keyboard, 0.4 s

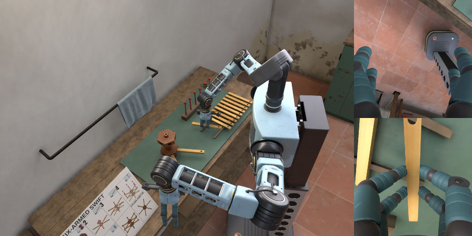R 34 1338 1170, 0 100 0, -29 0 -96, 11, tips 19 -14 129, 19 14 130, -19 14 130, -19 -14 130. L -116 921 448, 0 100 0, 17 0 99, 112, tips 19 66 131, 19 -66 131, -19 -66 131, -19 66 131. Base. Camera 1404, -8 73 68, 99 11 0

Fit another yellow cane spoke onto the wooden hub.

R> a32 r1 s7 q16 x11
